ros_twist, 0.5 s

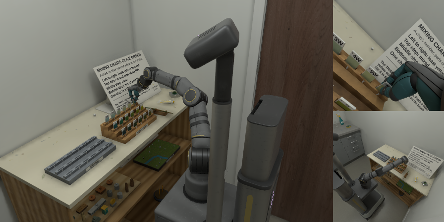R 589 -262 898, 9 1 -100, 99 -7 9, 0, tips 12 31 104, 18 42 105, 4 44 105. Base. Camera -280 794 1535, 47 -75 -46, -86 -51 -3

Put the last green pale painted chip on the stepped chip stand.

twist: {linear: {x: 0.000, y: 0.000, z: 0.000}, angular: {x: 0.00, y: 0.00, z: 0.00}}
gripper: {position: 0.020}
thumb: {thumb_x: 0.001, thumb_y: -0.020, thumb_z: 0.000}
index: {index_x: 0.000, index_y: 0.032, index_z: 0.000}
middle: {middle_x: 0.000, middle_y: 0.018, middle_z: 0.001}
cmd_vel: {linear: {x: 0.000, y: 0.000}, angular: {z: 0.000}}
